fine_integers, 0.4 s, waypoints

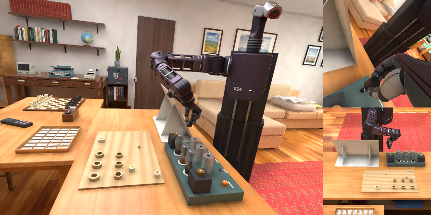R 296 -211 963, -1 1 -100, -93 36 1, 17, tips 12 24 104, 19 55 105, 5 53 105, -8 36 47, -18 35 43. Base. Camera 1074 27 1259, -85 -44 -28, -48 88 8
29624,-21068,96346,-17751,25914,171,1670,1221,2440,10417,1947,5463,10508,489,5275,10535,-809,3574,4689,-1836,3465,4286,0,0,0

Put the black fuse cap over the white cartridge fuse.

28526,-18499,95442,-21601,22818,213,218,1279,3749,10020,1859,4783,10315,473,4490,10233,-820,3503,4754,-1810,3467,4287,3,6,-3
